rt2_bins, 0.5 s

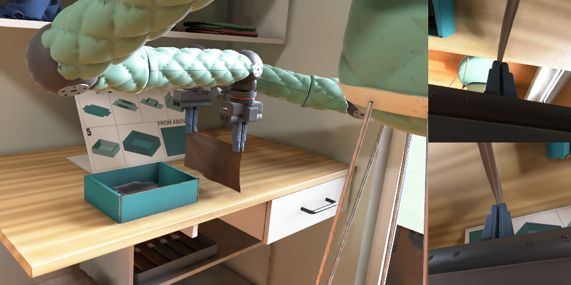R 766 -234 937, 0 0 -100, 17 98 0, 2. L 555 -197 937, 0 0 -100, -17 -99 0, 2. Base. Camera -83 670 1221, 62 -74 -25, -75 -65 7

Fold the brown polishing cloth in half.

0 128 128 128 128 128 128 243 128 129 128 128 128 128 242 128 128 128
